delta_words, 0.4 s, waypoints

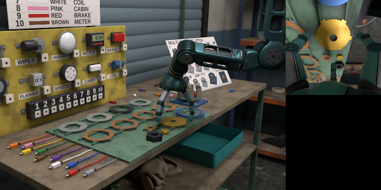R 102 365 1075, -7 99 -8, 39 -5 -92, 131, tips 0 -74 153, 64 37 153, -64 37 152. Base. Camera 414, 0 26 97, 100 -1 0

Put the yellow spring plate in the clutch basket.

R down 19 tipaway 0 open 1t500500500i500500500m500500501
